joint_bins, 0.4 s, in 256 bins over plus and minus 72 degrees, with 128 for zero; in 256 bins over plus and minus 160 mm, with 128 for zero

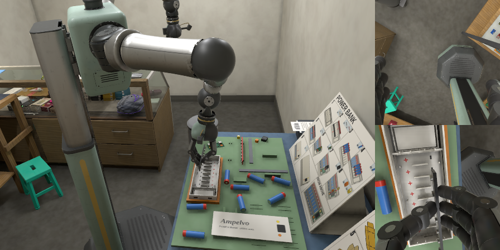R joints 102 62 -130 132 -70 -7 6, 297 -312 91, -18 -4 -98, -86 50 14, 0, tips 0 -9 145, 23 8 146, 0 9 146, -23 9 146. L joints -27 133 30 129 -61 25 -113, 414 298 302, 0 0 -100, 0 -100 0, 126, tips 0 76 145, 23 -74 147, 0 -74 147, -23 -74 147. Torso joints 791. Base. Camera 0 -1123 735, 26 83 -50, 94 -34 -7

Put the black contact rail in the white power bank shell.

126 132 125 133 126 122 129 0 128 128 128 128 128 128 128 128 128 128 128 128 128 128 128 128 128 128 128 255 128 128 128 128 128 128 128 128 128 128 128 128 128 128 128 128
